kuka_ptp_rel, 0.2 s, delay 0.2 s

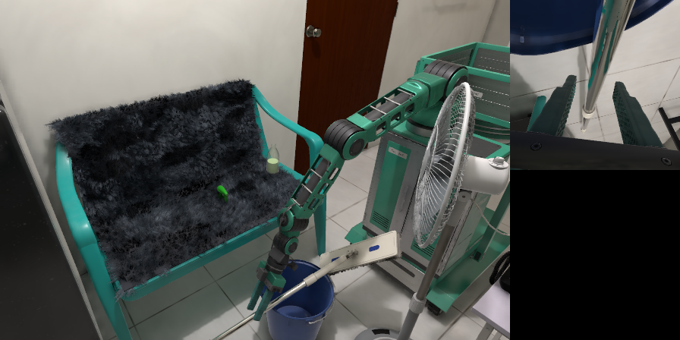R joints 6 100 -4 55 -13 -10 16, 1058 -100 274, 57 11 -81, 23 93 29, 50. Camera 1495 494 1331, -50 -68 -53, -81 59 0

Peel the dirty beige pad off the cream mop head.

PTP_REL {A1 0.00, A2 1.08, A3 0.10, A4 -2.03, A5 0.14, A6 0.94, A7 0.17}
